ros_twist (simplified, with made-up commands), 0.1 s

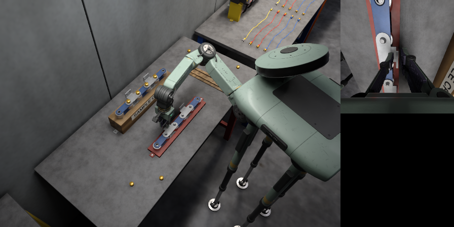R 445 358 76, 0 -1 -100, 95 30 0, 18. Base. Camera -203 782 1259, 47 -33 -81, -58 -82 0

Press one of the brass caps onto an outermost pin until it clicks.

twist: {linear: {x: 0.000, y: 0.000, z: 0.005}, angular: {x: 0.00, y: 0.00, z: 0.00}}
gripper: {position: 0.018}
cmd_vel: {linear: {x: 0.000, y: 0.000}, angular: {z: 0.00}}
